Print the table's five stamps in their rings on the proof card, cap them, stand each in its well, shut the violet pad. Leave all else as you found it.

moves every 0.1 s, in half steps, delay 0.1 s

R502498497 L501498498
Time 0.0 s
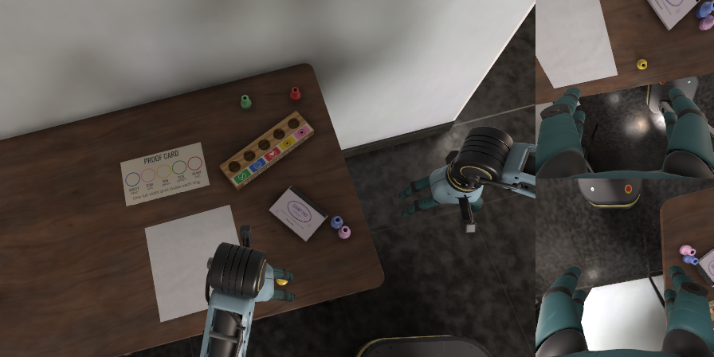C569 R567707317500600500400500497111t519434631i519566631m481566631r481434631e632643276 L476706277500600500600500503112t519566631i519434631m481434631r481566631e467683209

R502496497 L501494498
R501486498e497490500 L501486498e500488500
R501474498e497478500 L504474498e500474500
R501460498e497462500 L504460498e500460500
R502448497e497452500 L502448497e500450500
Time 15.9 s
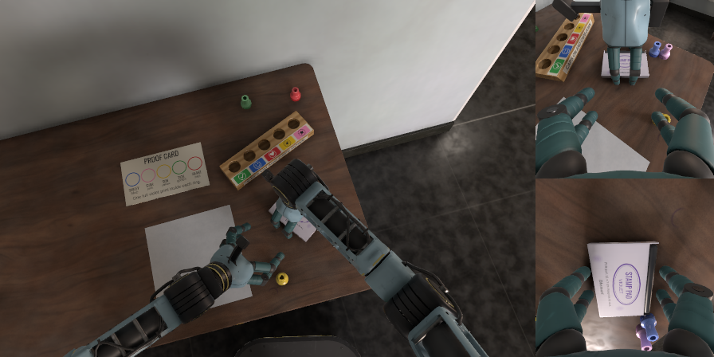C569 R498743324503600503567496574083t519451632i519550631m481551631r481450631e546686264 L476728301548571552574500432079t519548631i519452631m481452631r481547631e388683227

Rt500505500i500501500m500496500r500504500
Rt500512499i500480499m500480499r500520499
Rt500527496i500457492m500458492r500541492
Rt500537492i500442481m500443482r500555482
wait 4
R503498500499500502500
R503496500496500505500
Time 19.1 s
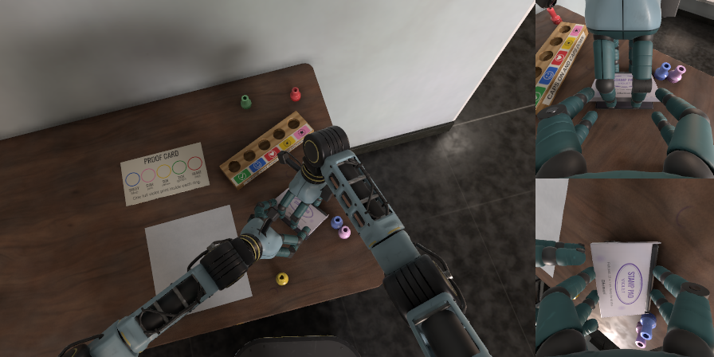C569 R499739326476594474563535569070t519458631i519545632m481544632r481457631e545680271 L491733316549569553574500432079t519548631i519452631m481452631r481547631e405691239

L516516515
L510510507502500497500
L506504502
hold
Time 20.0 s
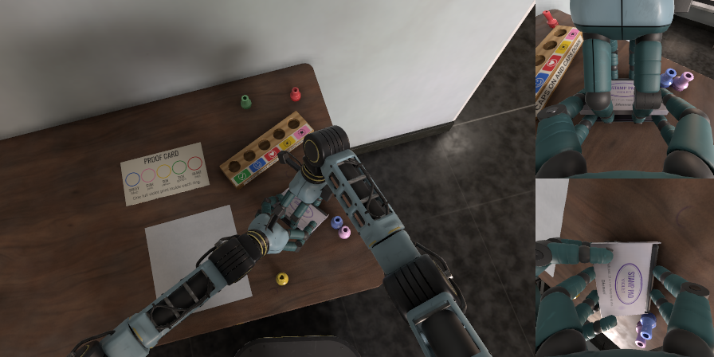C569 R499738326476593474563536569070t519458631i519544632m481544632r481457631e545680271 L494737320551566555574500432079t519548631i519452631m481452631r481547631e408693240

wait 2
Rt500525497i500459491m500460491r500539491
Rt500507500i500488500m500488500r500512500
Rt500499500i500501500m500501500r500499500
Rt500497500i500503500m500503500r500497500
Rt500494500i500505500m500505500r500495500
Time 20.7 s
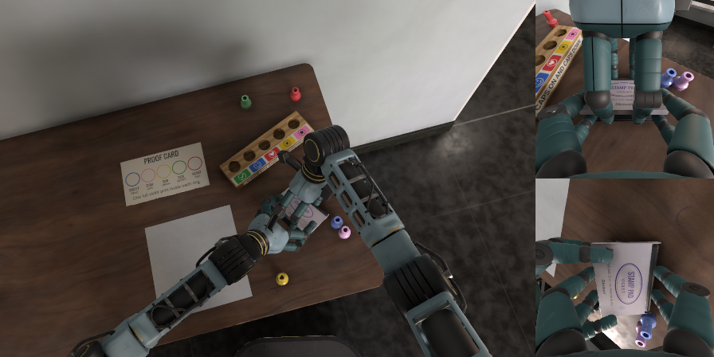C569 R499738326476593473563536569073t519456631i519546632m481546632r481456631e545680271 L494737320551566555574500432079t519548631i519452631m481452631r481547631e408693240

Rt500488500i500511500m500511500r500489500
Rt500491500i500509500m500509500r500491500
Rt500496500i500503499m500503499
R503494500r500499499
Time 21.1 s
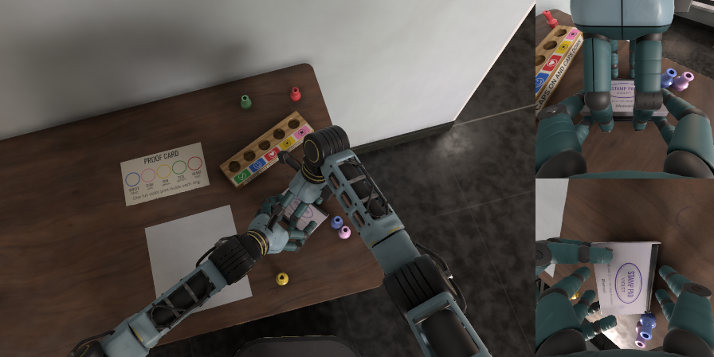C569 R499739326476594474563535569094t519445631i519556632m481555632r481446631e545680271 L494737320551566555574500432079t519548631i519452631m481452631r481547631e408693240

R511474506
R525452514503502500500
R556438522505502496500
R585436527508500493500 L502494501
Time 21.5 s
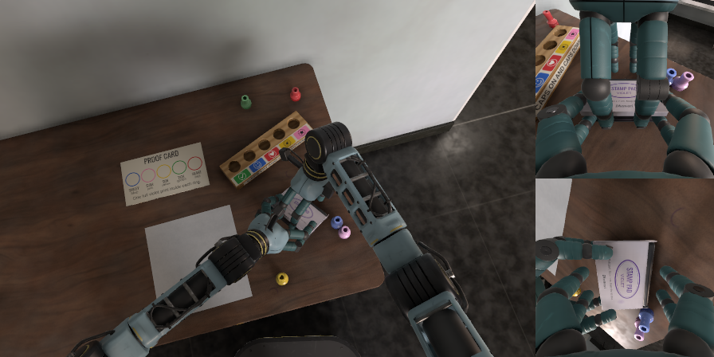C569 R501735327476594474563535569092t519446631i519554631m481554631r481446631e546679272 L494737320551566555574500432079t519548631i519452631m481452631r481547631e408693240

R608442529510500490500 L510480510498500503500
R620450530511500488500 L520464520492500507500
R623458530511500488500 L530454530488500513500
R621462529511500488500 L535454536482500517500
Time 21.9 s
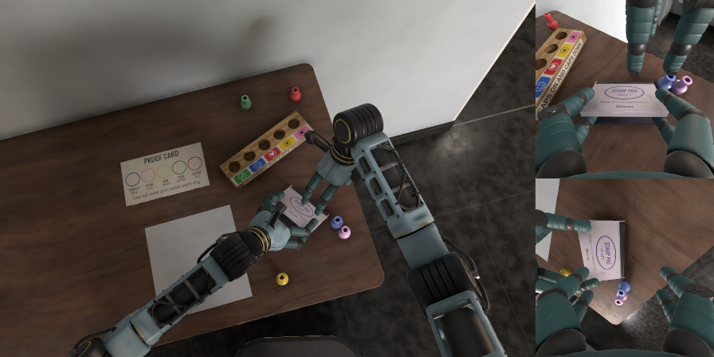C569 R517725332481596480565528571092t519446631i519554631m481554631r481446630e556679272 L495734321550567554574500432079t519548631i519452631m481452631r481547631e410692242

R606466525510500490500 L542460541480500520500
R588472519507500490500 L545468544480500520500
R565478514506500492500 L546478545479500522500
R541484508 L545484546478500519500
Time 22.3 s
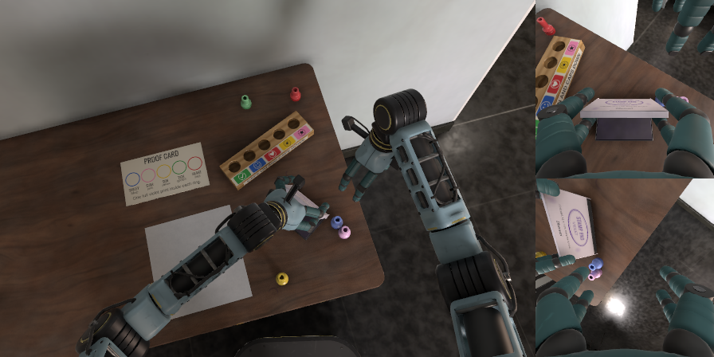C569 R536719337486598486566520572092t519446631i519554631m481554631r481446630e566677272 L502728328542578546574500432079t519548631i519452631m481452631r481547631e420690254

R522492504 L545490546484500515500
L538490539490500510500
L516478515
R498498496 L495464494
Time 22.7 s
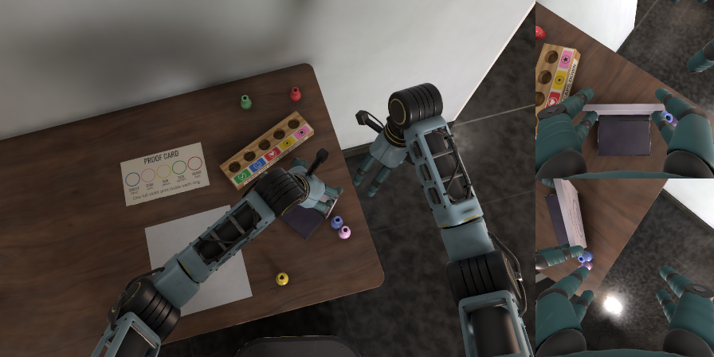C569 R542717339488599488567517572092t519446631i519554631m481554631r481446630e568676273 L509726336534586537574500432079t519548631i519452631m481452631r481547631e433684265

L482462481
L482470481
L490484487e486496502
hold
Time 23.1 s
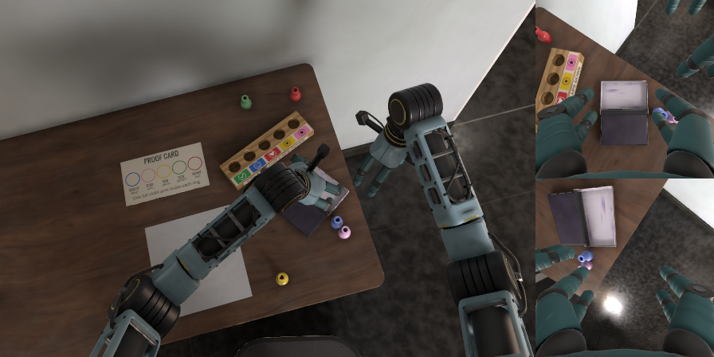C569 R542717339488599488567517572092t519446631i519554631m481554631r481446630e568676272 L508720335534587537574500432079t519548631i519452631m481452631r481547631e432683266

hold
L498498499
hold
R500498497
hold
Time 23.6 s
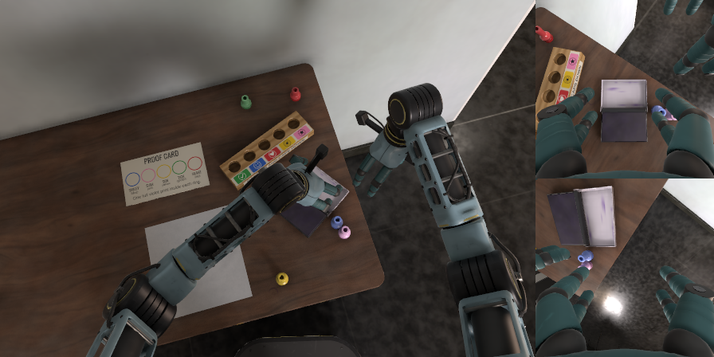C569 R542717339488599487567517572092t519446631i519554631m481554631r481446630e568676272 L508720335534587537574500432079t519548631i519452631m481452631r481547631e431683266

hold
R497498498 L498498499
hold
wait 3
B502503500
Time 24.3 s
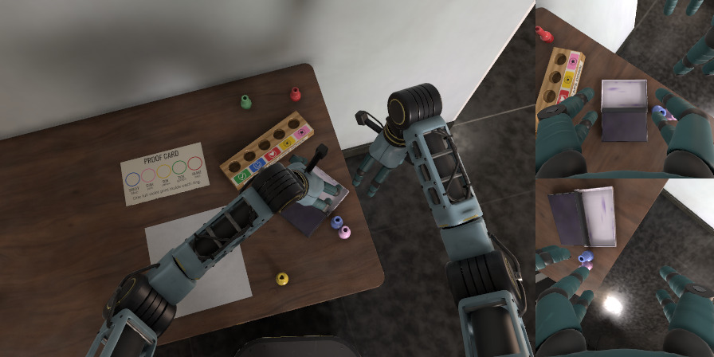C569 R542717339488599487567517572092t519446631i519554631m481554631r481446630e568676273 L508720335534587537574500432079t519548631i519452631m481452631r481547631e431683266

B507511500
L496500499 B514522500
B521533500
B526542501
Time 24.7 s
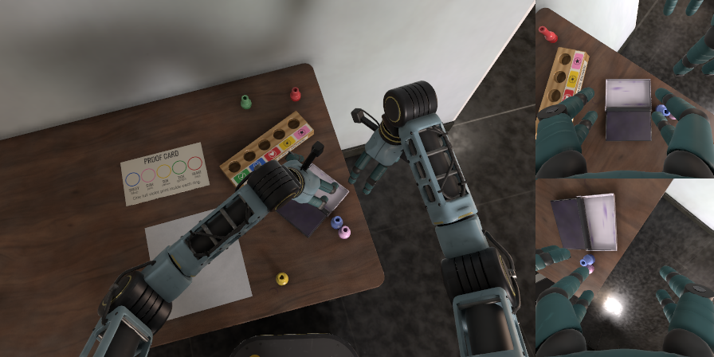C569 R538717341488598488567517572092t519446631i519554631m481554631r481446630e563676275 L504719337533587537574501432079t519548631i519452631m481452631r481547631e426683269

B530549501
B533553500
B534554500
B533553501
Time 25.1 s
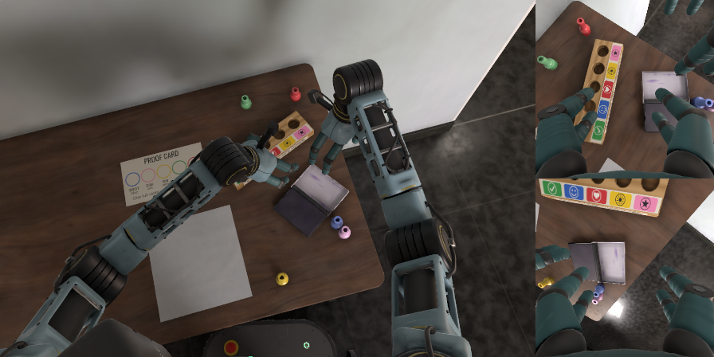C569 R516717354488599487567517572092t519446631i519554631m481554631r481446630e543676288 L482720350534587537574500432079t519548631i519452631m481452631r481547631e405683281

B531549501
B528544500
B523537500
B517527500
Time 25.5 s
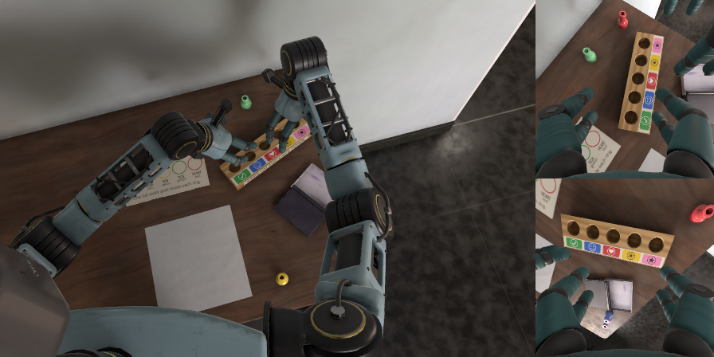C569 R492717368489599487567517573092t519446631i519554631m481554631r481446630e517676303 L458720364534587537574500432079t519548631i519452631m481452631r481547631e380683296

B510516500
hold
hold
hold
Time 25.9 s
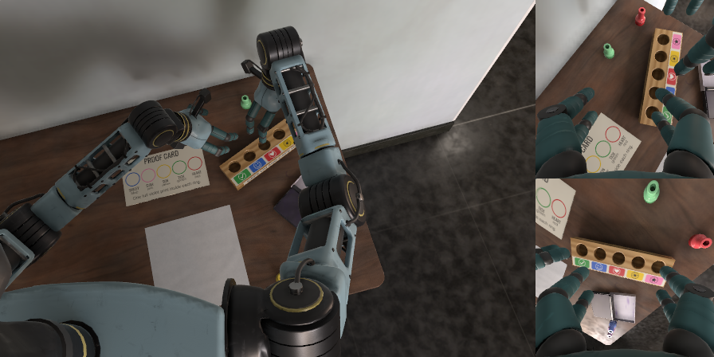C569 R486717372489599487567517573092t519446631i519554631m481554631r481446630e513676305 L452720368534587537574500432079t519548631i519452631m481452631r481547631e375683298

hold
hold
hold
L498498499
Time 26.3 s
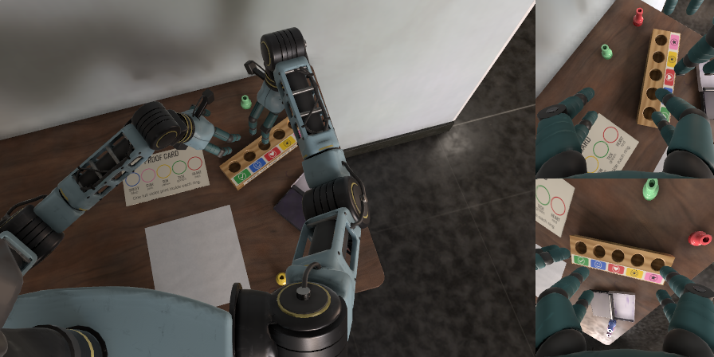C569 R487717372488599487567517573092t519446631i519554631m481554631r481446630e513676305 L453720367533587537574500433079t519548631i519452631m481452631r481547631e376683298

hold
hold
hold
hold
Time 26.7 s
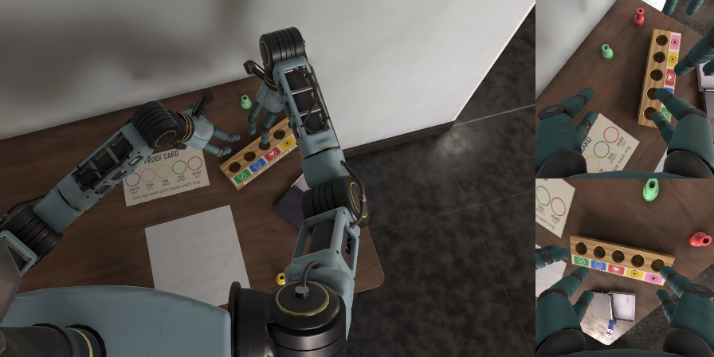C569 R487717371488599487567517573092t519446631i519554631m481554631r481446630e513676305 L453720367533587537574500433079t519548631i519452631m481452631r481547631e376683298

R513504472508504503500t500509500i500491500m500491500r500510500 L490502470502512497500t500492500i500508500m500508500r500491500
R533510442514508508500t500513500i500487500m500487500r500514500 L480506440506526492500t500489500i500512500m500512500r500487500
R554516408523514512500t500513500i500487500m500487500r500514500 L468512403508544486500t500489500i500512500m500512500r500487500
R567520385528516516500t500512500i500488500m500488500r500513500 L461512378509556484500t500488500i500512500m500512500r500488500
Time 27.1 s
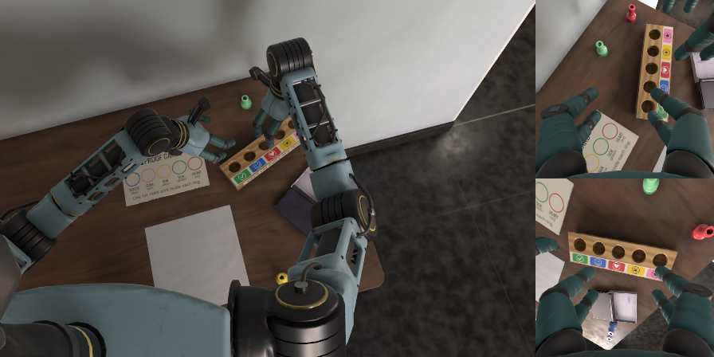C569 R490719367485599493568515571073t519456631i519545631m481545631r481456631e517680300 L451720362539585535567500426063t519539631i519460631m481460631r481539631e372684296

R573522373532518517500t500512500i500488500m500488500r500513500 L457516365509562482500t500488500i500512500m500512500r500489500
R577524368532518517500t500512500i500488500m500488500r500513500 L456516362509564482500t500495499i500507499m500507499r500493499e385492431
R577524368534518515500t500512500i500488500m500488500r500512500 L457518360506564479500t500485495i500524493m500524493r500475493
R576524369534518515500t500512500i500488500m500488500r500511500e525492281 L456518362504566478500t500495499i500507499m500507499r500493499
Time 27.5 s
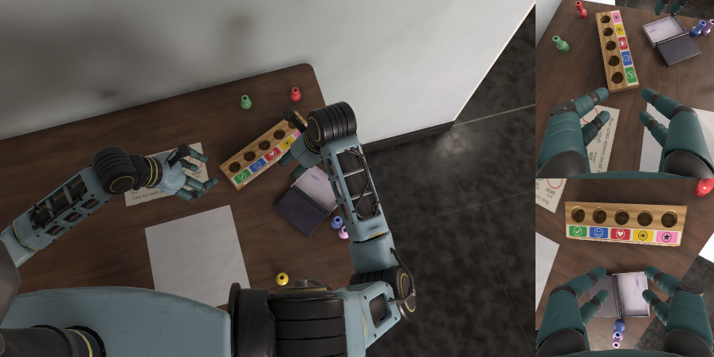C569 R503723346476596514574509566045t519470631i519532631m481532631r481470631e532689271 L444723339558578523537500407040t519528631i519472631m481472631r481527630e353687283

R575524371534520515500t500501500i500498500m500498500r500501500e490476280 L456518362501566478500t500485496i500520494m500520494r500481494
R575524374533520512500t500509497i500485496m500485496r500514496e459462289 L458516366501564478500t500505502i500492503m500492503r500510503
R571522383530518510500t500503500i500495500m500495500r500504500e441452318 L463514380500558480500r500510503
R564520398525516506500r500503501 L468514396499550482500t500509503
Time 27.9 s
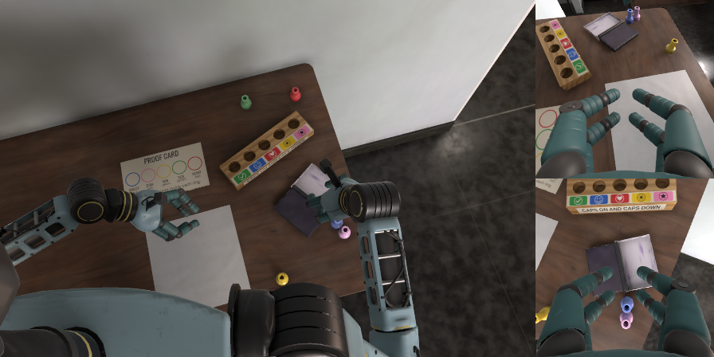C569 R515726325469588536581504559024t519480630i519520630m481520630r481481629e533687233 L438726315571570500500500400020t519520629i519483629m481483629r481517629e337682273

R549516424519512504500t500508498i500487496m500487496r500513496 L475510424500538487500
R534512448513508502500t500500501i500500501m500500501r500499500 L484506448499526492500
R519508472m500503501r500497501 L492504471
R510504487
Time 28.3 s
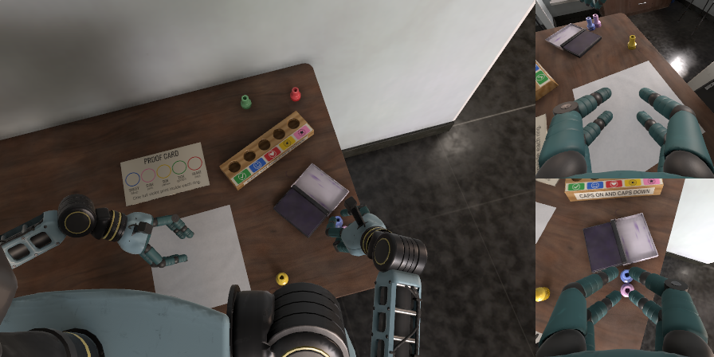C569 R523729312469582548584500554014t519483630i519514630m481514629r481486629e523679212 L434727302575565484479500402035t519526631i519475631m481475631r481525631e331678269

R504502495500502500500t500498500
R501500498
Ri500501500
hold
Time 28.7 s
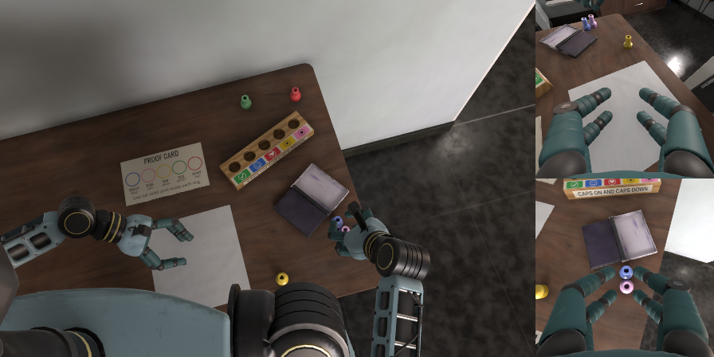C569 R524729311470582549585500553022t519480631i519519631m481520631r481481631e522679211 L434727301575564483478500402035t519526631i519475631m481475631r481525631e331678268

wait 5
R497500500
hold
hold
hold
R499518504t500498500i500503500m500502500r500497500
R499538512
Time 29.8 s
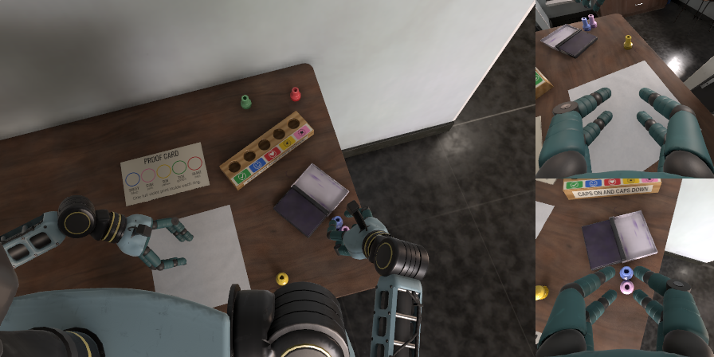C569 R523729312470582549585500553022t519480631i519519631m481520631r481481631e522679211 L434727301575564483478500402035t519526631i519475631m481475631r481525631e331678268

R496544515m500502500
R496538515
R496524509
R496512505
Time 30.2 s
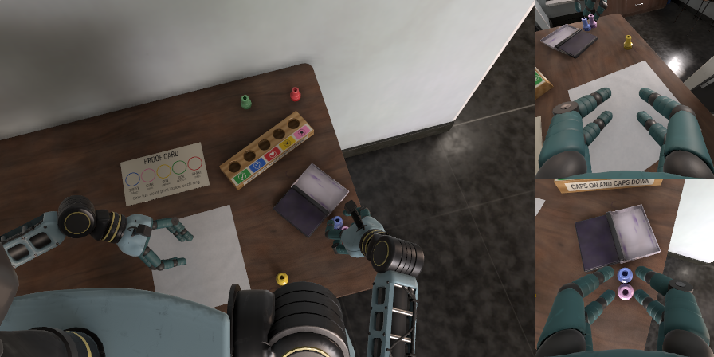C569 R523736314470582549585500553027t519478631i519522631m481522631r481478631e522681214 L434727301575564483478500402035t519526631i519475631m481475631r481525631e331678268

hold
hold
R500500500
hold
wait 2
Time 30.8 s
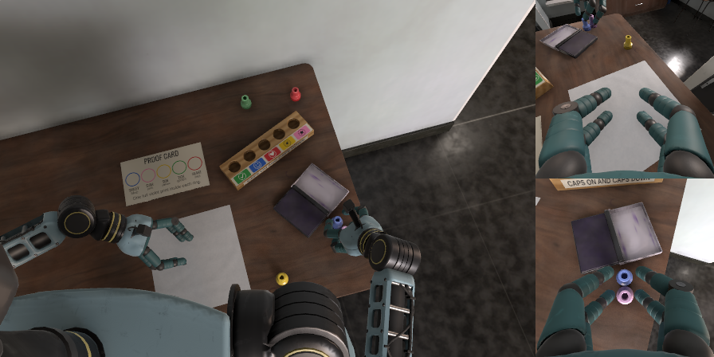C569 R522737315470582549585500553027t519478631i519522631m481522631r481478631e522682214 L434727301575564483478500402035t519526631i519475631m481475631r481525631e331678268

Rt500509500i500490500m500488499r500512499
Rm500482494r500518494
Rm500482493r500518493
Rm500482492r500518492
Rm500483492r500517492
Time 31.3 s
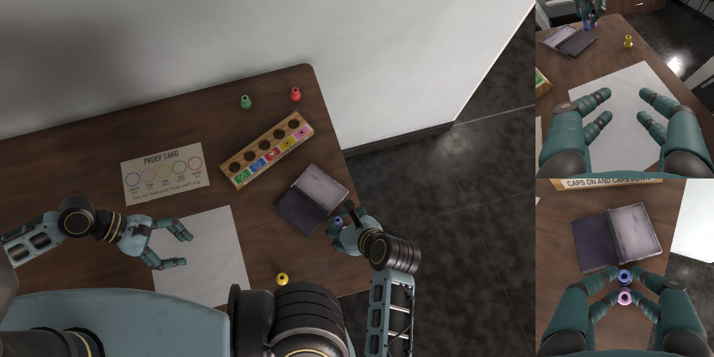C569 R522737315470582549585500553011t519487631i519514631m481514630r481486629e522682214 L434727301575564483478500402035t519526631i519475631m481475631r481525631e331678268

Rm500483492r500517492
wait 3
R498494499 L517510520500500503500
R498486499 L534520545502500507500
R487462500500494500500 L555530574503502512500
R469440504500486500500 L570536590504502518500
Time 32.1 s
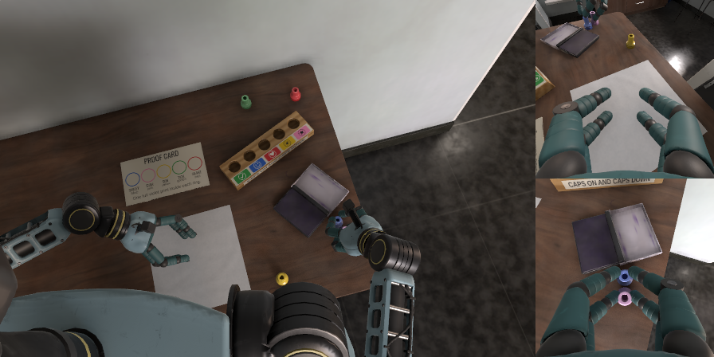C569 R522736315470582549585500553008t519487631i519512631m481513629r481486629e522682214 L436729304574566483478500402035t519526631i519475631m481475631r481525631e334680271

R427436510500470500500 L585536594506500519500
R386450515500456500500 L594534581507498518500
R356470519502444501500 L596524552505498514500
R343486519502438501500 L592514521
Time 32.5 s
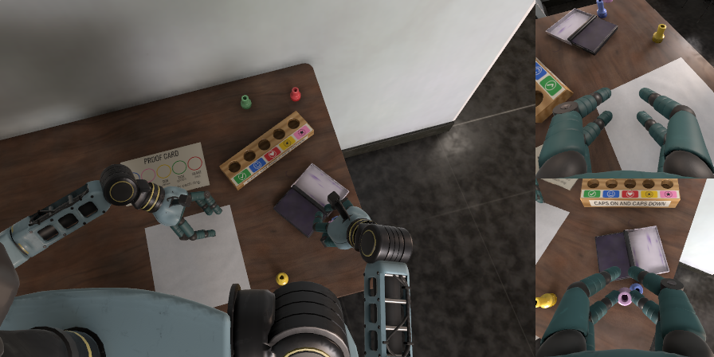C569 R512727316464582544576500565008t519487631i519512631m481513629r481486629e525681216 L449736320567573484477499403035t519526631i519475631m481475631r481525631e352686284

R340494520502436501500 L572504501
R341498518500436500500 L549500492
R352502517500442500500 L526498492
R371504515500448500500
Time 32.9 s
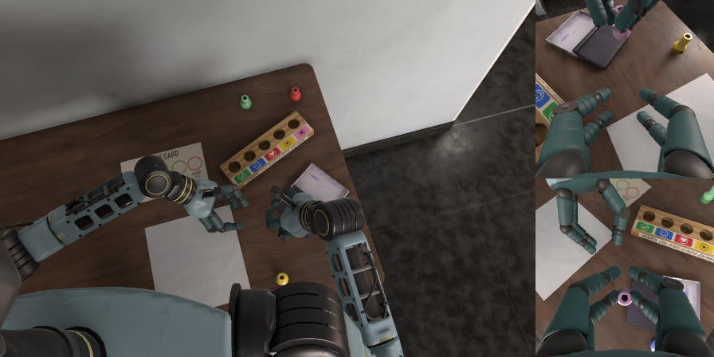C569 R485726320451582528548499588008t519487631i519512631m481513629r481486629e530687230 L463738323564575485477499403035t519526631i519475631m481475631r481525631e364688289

R404510511499462502500
R437512508500474503500
R466510502500486503500
hold
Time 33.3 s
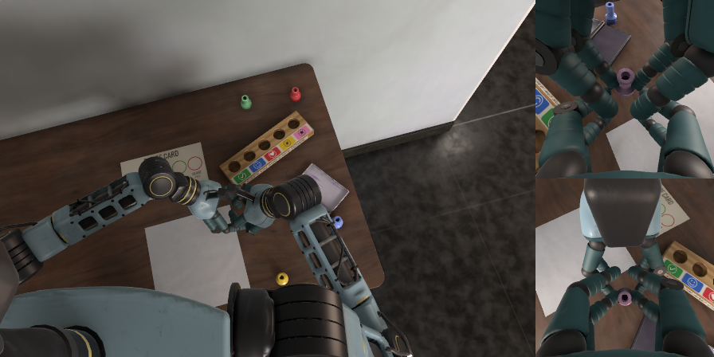C569 R466727322445583515525500597008t519487631i519512631m481513629r481486629e528693245 L464738322564575485478500403035t519526631i519475631m481475631r481525631e365688289

hold
hold
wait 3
L497500498502500501500
hold
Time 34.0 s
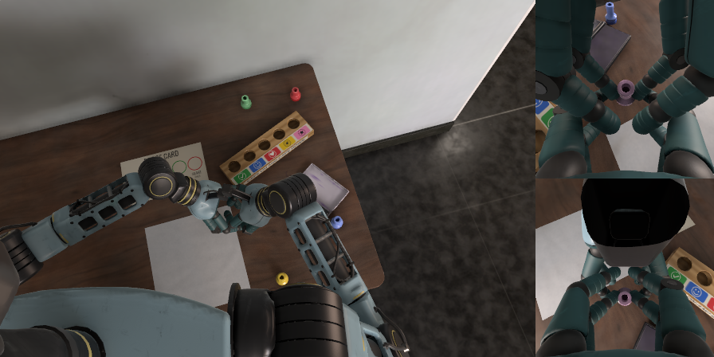C569 R465728322444582513523500597008t519487631i519512631m481513629r481486629e528693246 L464738322564575485478500403035t519526631i519475631m481475631r481525631e365688289

L497502498
L497500498
hold
hold
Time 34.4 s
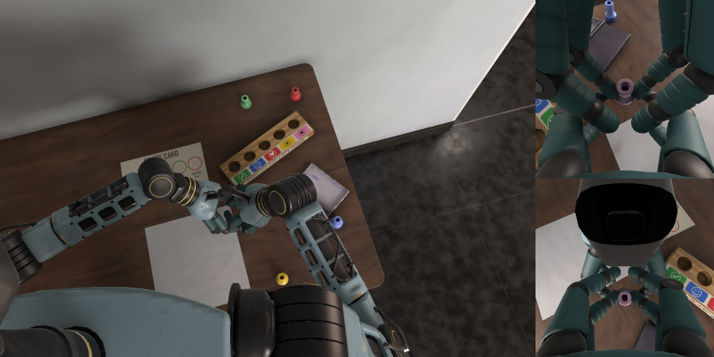C569 R465728322444582513523500597008t519487631i519512631m481513629r481486629e528693246 L464738322564576485478500403035t519526631i519475631m481475631r481525631e365688289

hold
L498500499t500488500i500511500m500511500r500489500
Lt500491498i500513497m500513497r500488497
L497500498t500496500i500504500m500504500r500497500
Li500499500m500504501r500496501
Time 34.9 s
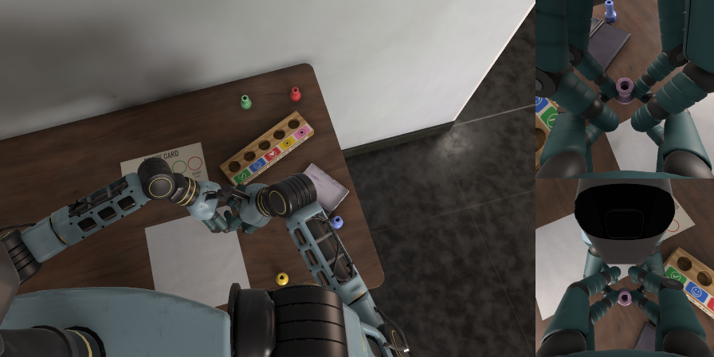C569 R465728322444582513523500597008t519487631i519512631m481513629r481487629e528693246 L463738322564576485478500403024t519520631i519480631m481482631r481519631e365688289

Lt500490497i500514495m500511496r500489497
Lt500477490i500533483m500530484r500470484
Lt500468482i500546468m500540469r500460470
Lt500470483i500545469m500530476r500470476
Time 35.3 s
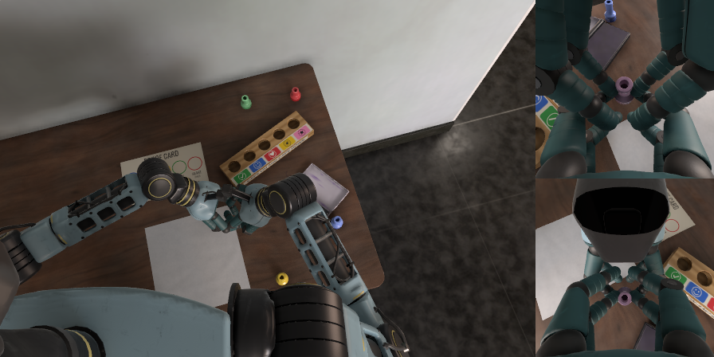C569 R465728322444582513523500597008t519487631i519512631m481513629r481487629e528693246 L463738322564576485478500403021t519518630i519481631m481495626r481506626e364688289

Lm500528479r500471479
Lt500472485i500545470r500472479
Li500544470
hold
hold
hold
L498496499t500472486i500544471m500527480r500472480
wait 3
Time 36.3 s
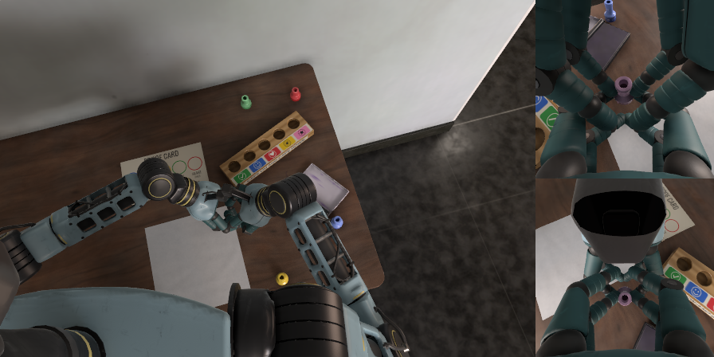C569 R465728322444582513523500597008t519487631i519512631m481513629r481487629e528693246 L463738322564576485477500403020t518517630i519481631m481495626r481505626e364688289

R498496499
R500492497 Lt500473486i500543472m500527481r500473480
R501486498
R501482498 L498500499
